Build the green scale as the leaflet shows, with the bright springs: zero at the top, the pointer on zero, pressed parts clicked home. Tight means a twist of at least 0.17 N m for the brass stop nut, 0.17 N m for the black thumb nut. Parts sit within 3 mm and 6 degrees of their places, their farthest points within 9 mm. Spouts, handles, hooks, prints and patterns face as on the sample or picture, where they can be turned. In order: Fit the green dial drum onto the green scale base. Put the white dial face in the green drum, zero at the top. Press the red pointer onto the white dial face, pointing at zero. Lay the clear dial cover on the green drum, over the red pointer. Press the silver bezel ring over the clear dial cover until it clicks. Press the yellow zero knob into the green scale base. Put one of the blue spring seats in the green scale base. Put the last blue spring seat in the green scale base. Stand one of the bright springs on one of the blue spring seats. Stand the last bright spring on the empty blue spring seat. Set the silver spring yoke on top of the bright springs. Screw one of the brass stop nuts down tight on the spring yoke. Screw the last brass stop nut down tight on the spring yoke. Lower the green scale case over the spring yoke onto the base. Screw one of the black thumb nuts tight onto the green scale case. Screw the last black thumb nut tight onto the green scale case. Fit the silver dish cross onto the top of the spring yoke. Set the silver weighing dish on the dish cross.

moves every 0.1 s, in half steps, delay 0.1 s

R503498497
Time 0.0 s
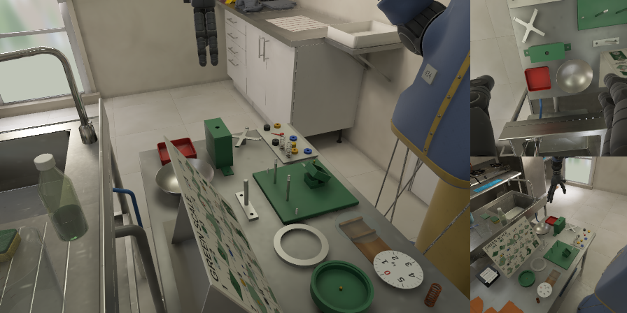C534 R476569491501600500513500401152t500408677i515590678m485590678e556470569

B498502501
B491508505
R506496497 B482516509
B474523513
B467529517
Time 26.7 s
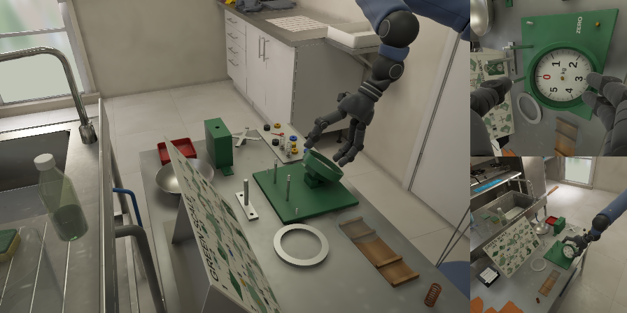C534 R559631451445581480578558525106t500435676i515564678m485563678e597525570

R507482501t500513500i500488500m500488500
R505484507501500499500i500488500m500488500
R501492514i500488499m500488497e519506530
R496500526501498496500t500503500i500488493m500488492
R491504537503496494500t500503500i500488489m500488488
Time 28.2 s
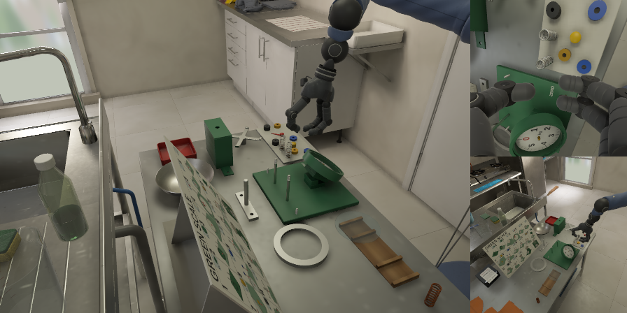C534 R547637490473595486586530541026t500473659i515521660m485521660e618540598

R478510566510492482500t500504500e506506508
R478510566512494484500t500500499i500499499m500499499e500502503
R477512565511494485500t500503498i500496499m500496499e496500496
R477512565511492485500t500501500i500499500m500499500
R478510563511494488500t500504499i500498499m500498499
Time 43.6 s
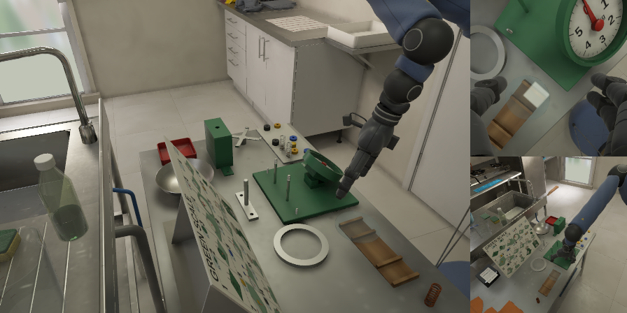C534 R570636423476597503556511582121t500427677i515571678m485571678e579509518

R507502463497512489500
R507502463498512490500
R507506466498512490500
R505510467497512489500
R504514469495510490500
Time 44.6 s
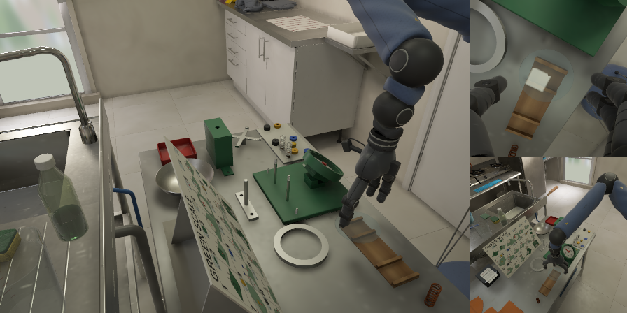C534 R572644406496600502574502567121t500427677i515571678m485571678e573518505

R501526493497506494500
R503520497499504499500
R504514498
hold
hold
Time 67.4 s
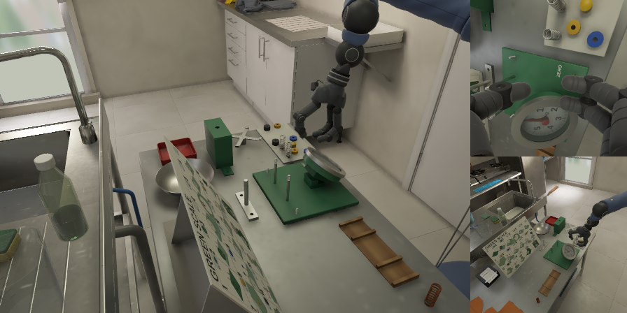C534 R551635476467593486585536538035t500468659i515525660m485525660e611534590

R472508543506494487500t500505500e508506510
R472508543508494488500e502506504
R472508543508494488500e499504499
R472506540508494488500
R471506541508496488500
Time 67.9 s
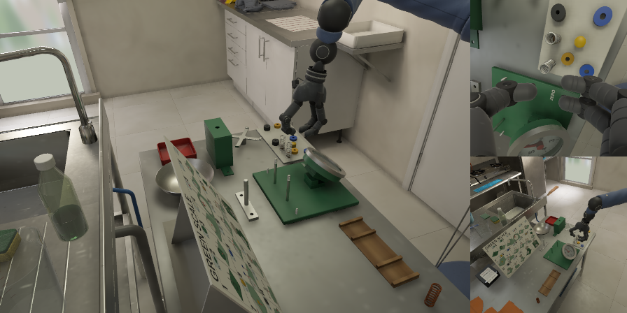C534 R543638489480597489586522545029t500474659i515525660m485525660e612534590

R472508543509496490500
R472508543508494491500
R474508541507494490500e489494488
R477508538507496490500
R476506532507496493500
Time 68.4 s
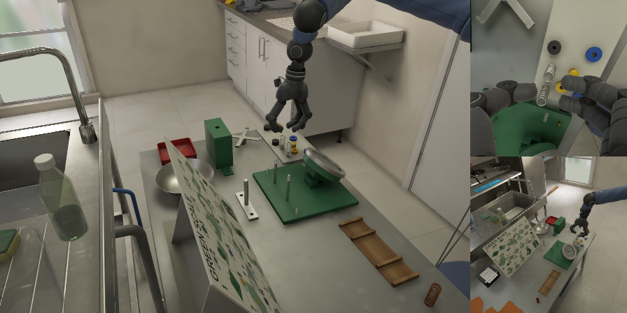C534 R535641501492600495585510551029t500474659i515525660m485525660e609533587

R482512529507496495500
R484518526507498495500
R488524519505498494500
R489526515504498496500
R495526509503498497500
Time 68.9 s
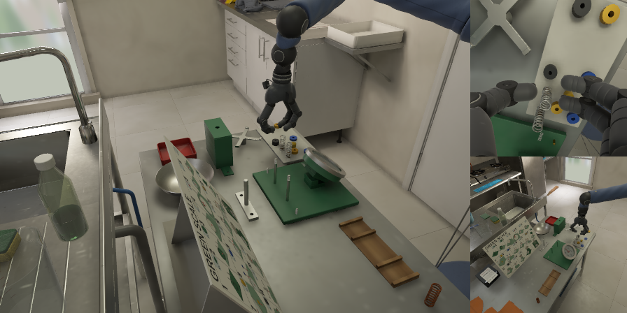C534 R531646508498600499584502554029t500474659i515525660m485525660e606533584

R499526504503498497500
R501518501
R503512500
R503504500
hold
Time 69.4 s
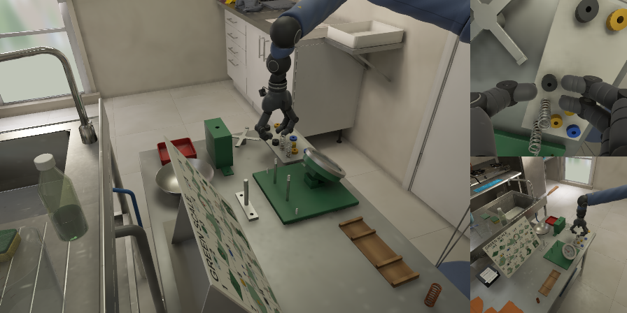C534 R530653509500600501584499555029t500474659i515525660m485525660e604535582

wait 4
R503496500
hold
hold
R503510497501500499500
R503526497500498497500e490504491
R503528497e491510495
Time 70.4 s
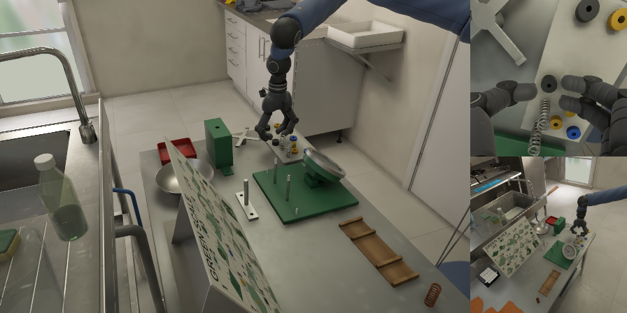C534 R530654509500600501584499555029t500474659i515525660m485525660e603536582

R503522497e496514502
R504512498e497510500
hold
hold
hold
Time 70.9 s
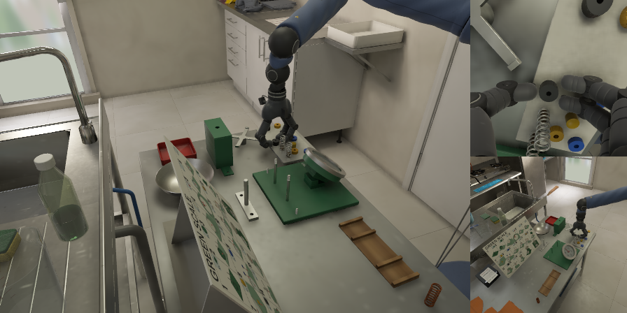C534 R530660509501600501583498556029t500474659i515525660m485525660e602537581

R501496499t500503500i500496500m500496500
Rt500504500i500495500m500495500
Ri500495500
Rt500503500i500495500m500495500
Rt500503500i500495500m500495500
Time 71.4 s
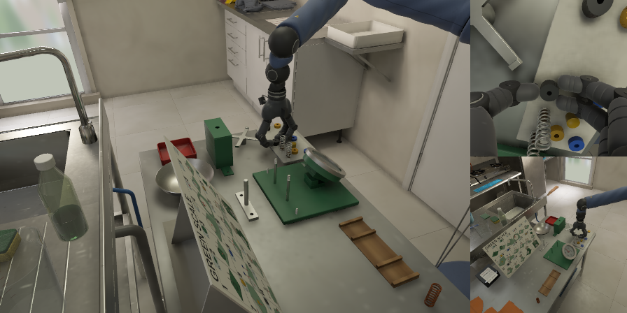C534 R530659509501600501583499556020t500478659i515520660m485520660e602537581

Rt500503500i500495500m500495500
Rt500504500i500495500m500495500
Rt500499500i500499500m500495500
Rt500501498i500499499m500499499
Rt500503497i500498498m500499498
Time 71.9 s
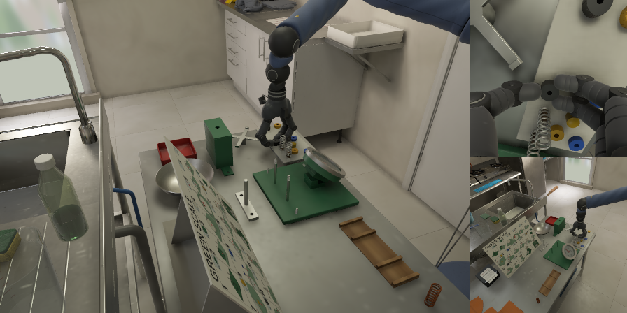C534 R530659509501600501583499556014t500478659i515516660m485515661e602537581

Rt500503498i500499499m500500499
R499490501500498500500t500503499i500498499m500498499
R499486504500494500500
R496488507500492500500
R495494509500492500500
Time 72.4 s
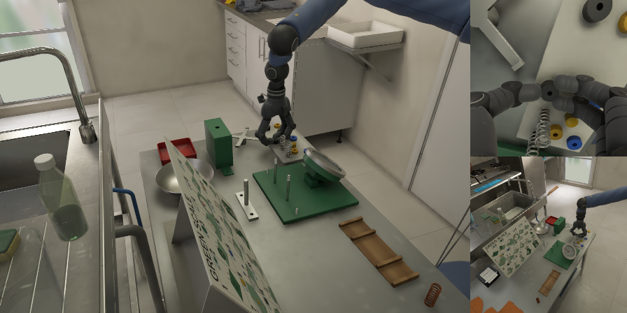C534 R529658510501600501581499558013t500480658i515516660m485516660e602537581

R495500509500492500500i500497499
R497504506500494500500
R500502503500496500500
hold
hold
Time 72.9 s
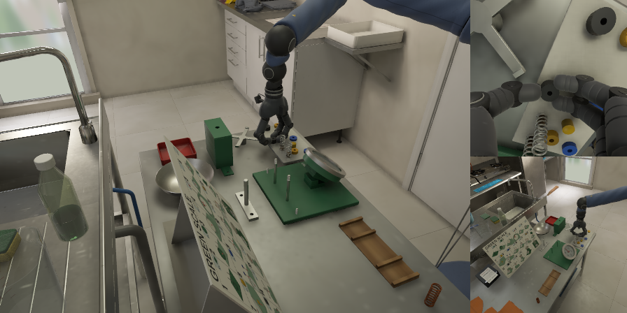C534 R528659512502600501578498562013t500480658i515516660m485516660e602537582

R503498500i500498499
R503500500t500501500i500499500m500499500
Rt500499500i500501500m500501500
Rt500498500i500502500m500502500
Rt500496500i500504500m500504500
Rt500496500i500504500m500504500
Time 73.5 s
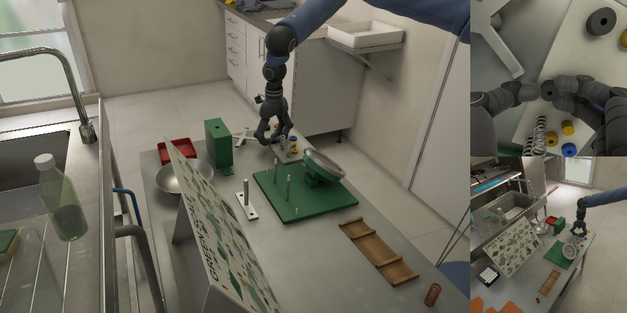C534 R528659512502600501578498562016t500478658i515517660m485517660e602537582

Ri500505500m500505500
Rt500499500
R501494499t500501500i500502500m500502500
R503480497500506500500
R506464497500516500500
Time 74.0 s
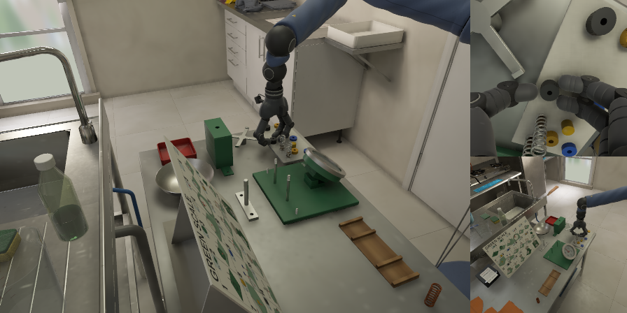C534 R528659512502600501578498562024t500475658i515522660m485522660e602537582

R517452493501532501500
R526448489501544501500e513486509
R535456485500550500500
R540468482500550500500
R544480481500550500500
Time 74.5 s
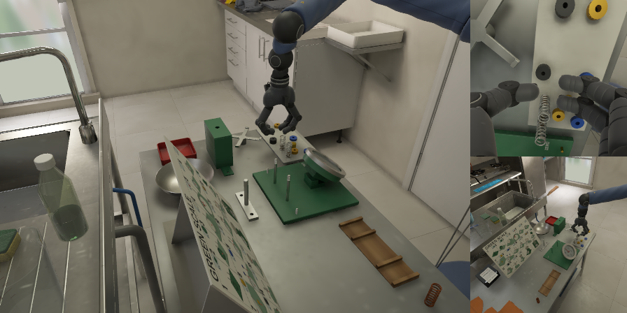C534 R532648510501600500594499535023t500476658i515522660m485522660e606534585

R544490478500548500500
R541508481501546499500
R536522484501542499500e497508500
R522530490500532500500
R512530495500522500500
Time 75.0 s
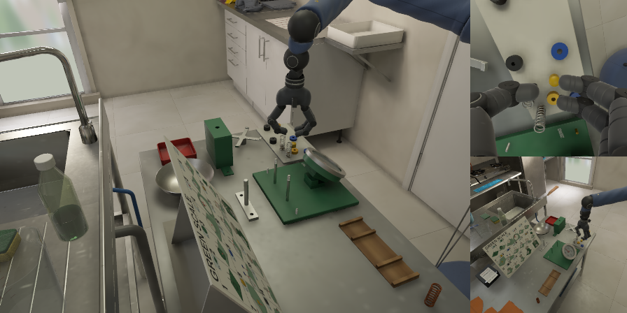C534 R543649505500600501600500491023t500476658i515522660m485522660e608536587

R506518497499512499500
hold
hold
R503496500
R503498500
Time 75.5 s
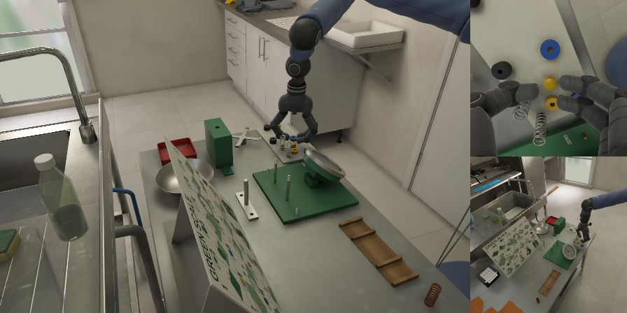C534 R544653504501600501598499480023t500476658i515522660m485522660e607538587

R501510499
R501520499
R501522499
R501518499
hold
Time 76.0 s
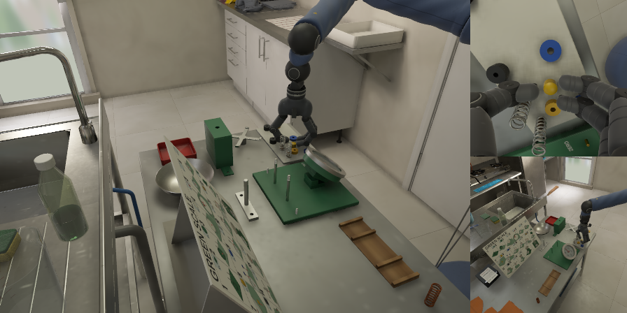C534 R544658504501600501598499480023t500476658i515522660m485522660e606540587

R504498498
R504496498
hold
Rt500505500i500496500m500496500
Ri500495500m500495500
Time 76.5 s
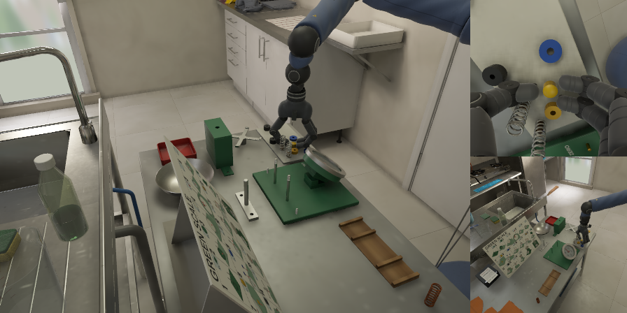C534 R545659504501600501598499480023t500476658i515522660m485522660e606541587

Rt500505500i500495500m500495500
Rt500503500i500495500m500495500
Rt500503500i500495500m500495500
Rt500503500i500495500m500495500
Rt500498500i500495500m500495500
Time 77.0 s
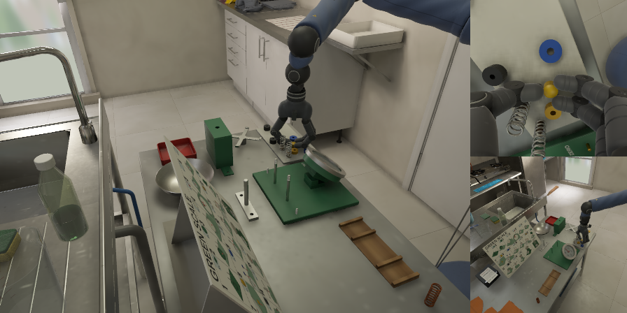C534 R544659504501600501598499480009t500482659i515514660m485515660e606541587

Rt500500499i500499499m500499499
Rt500502498i500499498m500499498
Rt500505497i500499498m500499498
R501494499t500504498
R501482499500498500500t500504499i500497499m500497499
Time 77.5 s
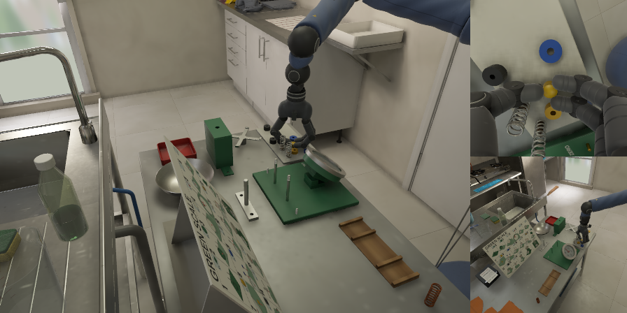C534 R544659504501600501598499480008t500483657i515514660m485514659e606541587

R504464496500496500500
R508444488501492501500e506478500
R512432478501488501500e501468490
R519436458500486500500i500496499
R526452438499482499500
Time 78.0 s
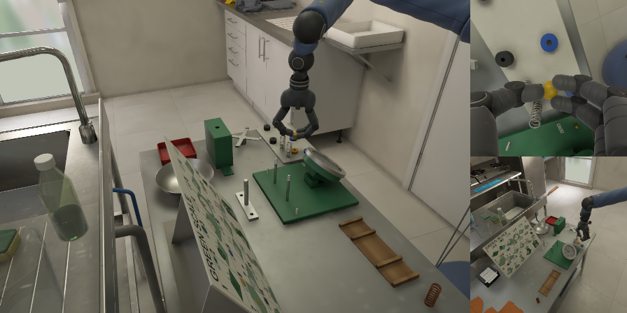C534 R546646501500600501599500487008t500483658i515514660m485514660e607536586

R533476425501480499500
R535496419501480499500e465480455
R534506420500482500500e466482454
R532508426499484499500e468490458
R527514443499488499500e473500465
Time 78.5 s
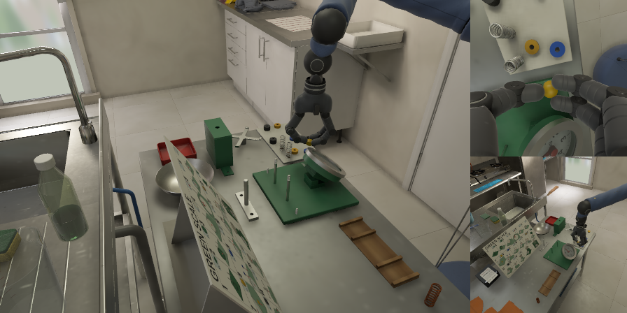C534 R554643480500600501600500505008t500483658i515513660m485514660e599529575

R521520459499492499500
R513526477497494500500
R507526490499496501500
R503516497
Ri500497498m500497499
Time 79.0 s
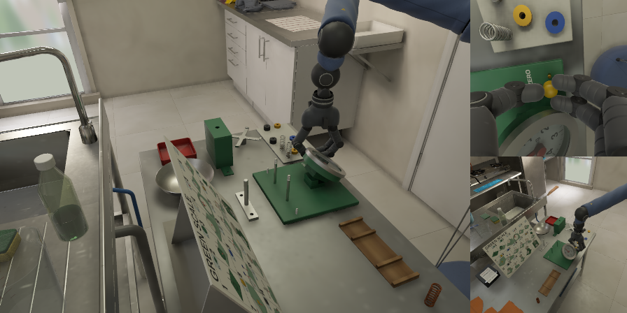C534 R557650473500600501599500512008t500483658i515513660m485514660e593530568

hold
hold
R502504507500500497500
R502512513
R501516511
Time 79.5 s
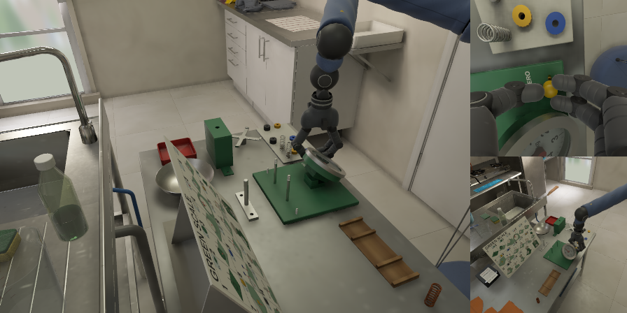C534 R558652474502600501599498512008t500483658i515513660m485514660e594531569

R500514506
R501510501
R503506500
R501502499500500500500
hold
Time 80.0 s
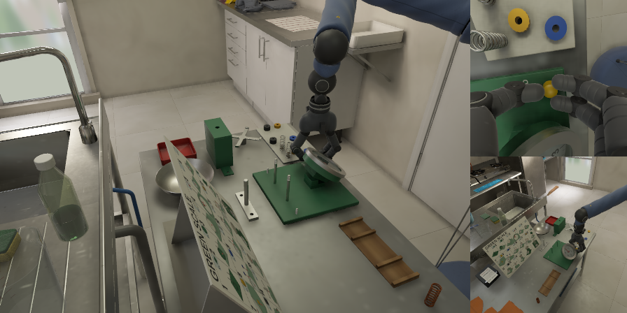C534 R557655475502600501599498511008t500483658i515513660m485513660e594533570

hold
R504496498
Rt500503499
R501502499
R501506499
R504504498m500497498
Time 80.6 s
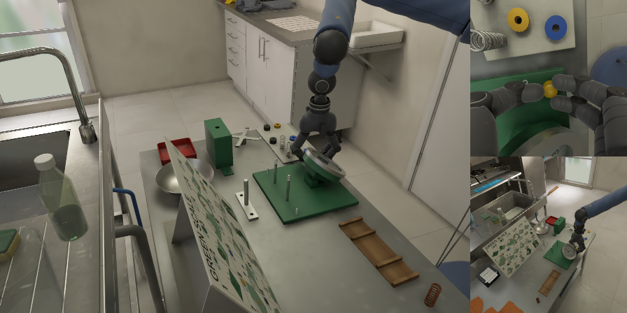C534 R557656475502600501599498511008t500483658i515513660m485513660e593534569

R504500498
hold
hold
R501500499t500508496i500493496m500493496
R501506499t500514492i500488493m500488493
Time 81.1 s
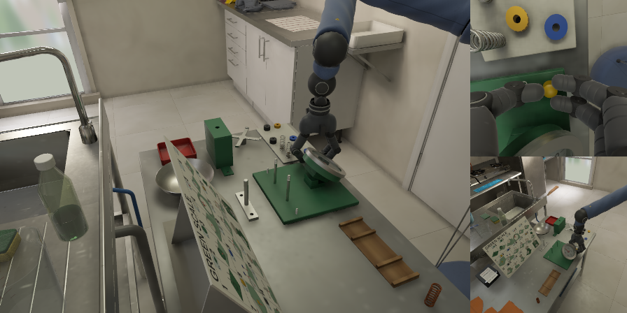C534 R557657475502600501599498511007t500483658i515513660m485513660e593534569

R503510500t500519488i500484490m500484491
R503512500i500483491
R503514500t500518490m500486493
R504514498
Rt500518489m500486492
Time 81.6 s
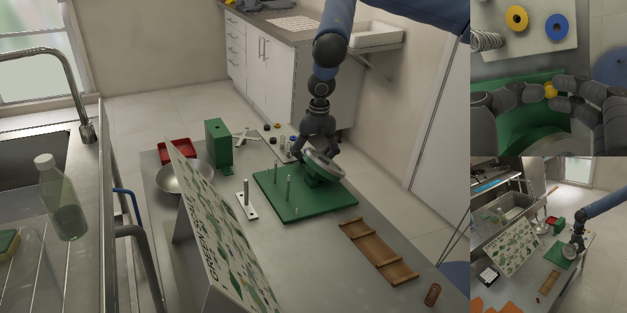C534 R557657475502600501599498511005t500484657i515513659m485511658e593534569

R504516498
hold
hold
R504518498
hold
R504516498
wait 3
R504508501t500510495i500491496m500493496
R504500501t500501500i500499500m500499500
R504498501t500498500i500501500m500501500
Rt500497500i500503500m500503500
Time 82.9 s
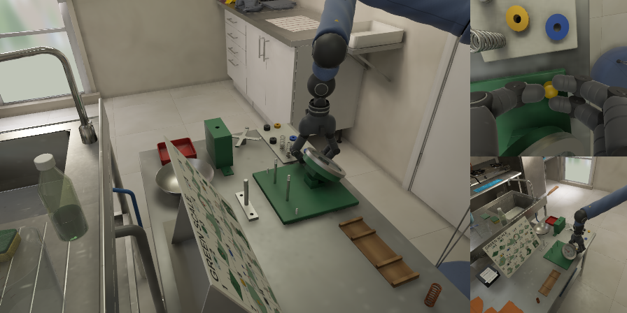C534 R557657475502600501599498512006t500484657i515514659m485512659e593534569

R506500500500500500500t500496500i500504500m500503500
hold
R503498500t500498500m500502500
hold
hold
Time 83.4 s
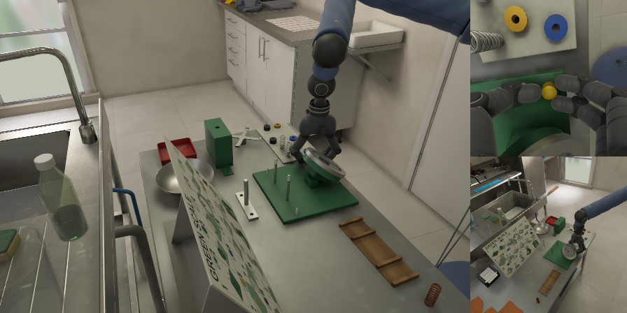C534 R557657475502600501599498511014t500479657i515517659m485515659e593535569

Rt500501500
R501494499t500498500i500504500m500506500
R501478499t500493501i500508500m500510501
R502460504500502500500m500510501
R498444520500506500500t500495501i500506500m500507501
R491438537500508500500t500498501i500503501e532484534
